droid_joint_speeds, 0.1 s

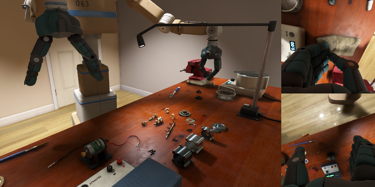R joints 52 14 57 16 -107 -82, 662 -241 968, 0 0 -100, 0 100 0, 156, tips 0 -96 181, 43 93 184, 14 93 184, -14 93 184, -43 93 184. L joints 24 46 54 43 -86 13, 491 610 829, 0 1 -100, -86 -51 -1, 0, tips 0 14 181, 43 -9 184, 14 -9 184, -14 -9 184, -43 -9 184. Torso joints 608. Camera 1247 -300 1094, -83 46 -33, 48 87 0

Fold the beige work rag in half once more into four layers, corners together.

[0.00, 0.00, 0.01, 0.00, 0.00, 0.00, 0.00, 0.000, 0.000, 0.000, 0.000, 0.000, 0.000, 0.000, 0.000, 0.000, 0.000, 0.000, 0.000, 0.000, 0.000, 0.000, -0.10, 0.03, 0.11, 0.12, -0.01, 0.16, 1.00, 0.000, 0.000, 0.000, 0.000, 0.000, 0.000, 0.000, 0.000, 0.000, 0.000, 0.000, 0.000, 0.000, 0.000, 0.000, 0.000]
